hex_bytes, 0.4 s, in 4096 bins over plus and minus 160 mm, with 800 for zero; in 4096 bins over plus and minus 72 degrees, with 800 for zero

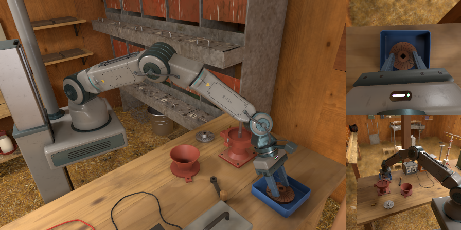R 305 608 564, 31 88 -35, -74 0 -67, 50. Base. Camera 638, -3 50 87, 100 6 0

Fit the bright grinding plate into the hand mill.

8A07FF6D87FC7FF8068C8800800800
